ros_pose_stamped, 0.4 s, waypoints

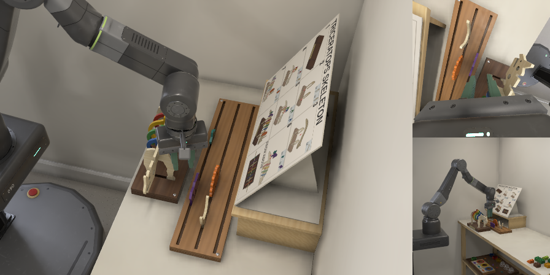R 602 65 131, 0 0 -100, -86 -50 0, 26. Camera 880 -601 1072, -20 62 -76, 95 32 0
pose: {position: {x: 0.6017, y: 0.0654, z: 0.1310}, orientation: {x: 0.867, y: -0.499, z: -0.003, w: 0.001}}
gripper: {position: 0.0259}

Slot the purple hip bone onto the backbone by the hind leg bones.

pose: {position: {x: 0.6311, y: 0.0481, z: 0.0863}, orientation: {x: 0.731, y: -0.682, z: 0.001, w: 0.002}}
